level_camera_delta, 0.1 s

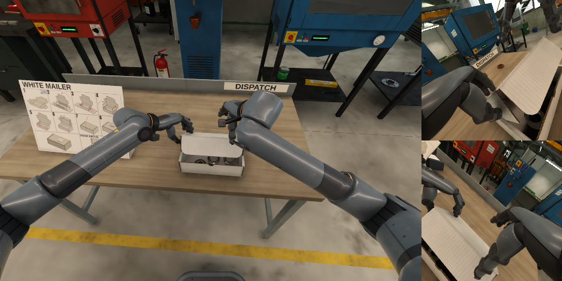R 57 446 438, -11 99 12, -20 -14 97, 96, tips 17 -13 122, 29 104 124, 6 107 124, -18 107 121. L -101 533 472, 36 93 3, -57 25 -78, 40, tips 17 -19 124, 26 -75 125, 6 -75 125, -15 -75 121. Base. Head 0 50. Camera 1464, 0 77 64, 100 0 0

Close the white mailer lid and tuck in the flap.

R478502497499509493500t500500500i500502500m500499501r500500500 L500501499500500500498t500500500i500502501m500500500r500500500 B500500500
